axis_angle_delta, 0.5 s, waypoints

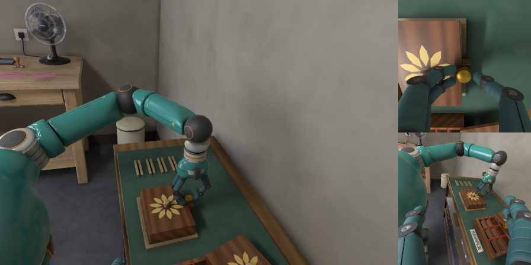R 243 -207 1121, 36 88 -29, 92 -28 28, 126, tips 0 -75 146, 12 74 147, -12 74 147. L 525 84 938, 0 1 -100, 100 -5 0, 27, tips 0 23 146, 12 -22 147, -12 -22 147. Base. Camera 311 -433 1481, 34 80 -50, 94 -33 11

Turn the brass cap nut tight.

right position: 0.0 0.0 0.0
left position: -0.1 0.2 -0.1; rotation: 0.00 0.00 1.00 63.4; thumb: 0.0 0.0 0.0; index: 0.0 0.1 0.0; middle: 0.0 0.1 0.0
base: -0.1 0.0 0.0
